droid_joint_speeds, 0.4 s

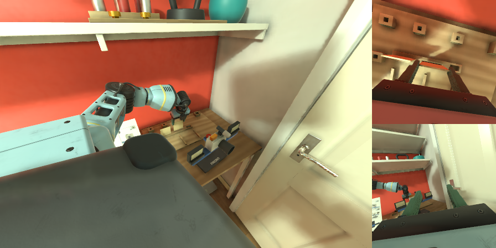R joints 86 70 -121 129 77 57 155, 386 -176 262, 63 69 36, 74 -67 -1, 62. L joints 101 67 -106 74 -107 70 -86, 491 615 106, 6 33 -94, 99 -16 0, 71. Torso joints 483. Base. Head 51 39. Camera 112 67 616, 49 61 -63, 78 -63 0

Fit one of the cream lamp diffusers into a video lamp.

[0.00, 0.00, 0.00, 0.00, 0.00, 0.00, 0.00, 0.44, 0.17, -0.21, 0.13, 0.07, -0.01, 0.29, 0.22, 0.45, 0.000, 0.000, 0.000, 0.000, 0.00, 0.00]
